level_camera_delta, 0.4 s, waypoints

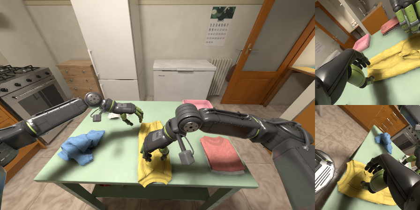R -6 406 208, 7 100 0, -100 7 4, 35, tips 15 22 124, 21 71 125, 4 72 125, -12 72 122, -28 74 109. L -116 405 400, 30 95 7, -92 31 -24, 35, tips 15 -22 124, 21 -72 125, 4 -72 125, -12 -71 122, -27 -74 110. Base. Camera 1310, 0 59 81, 100 0 0

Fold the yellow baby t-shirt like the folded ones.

R500496489502500500500t500500500i500500500m500499500r500500500l500500500 L500493489502500500500t500500500i500499500m500500501r500500500l500500500 B435500499
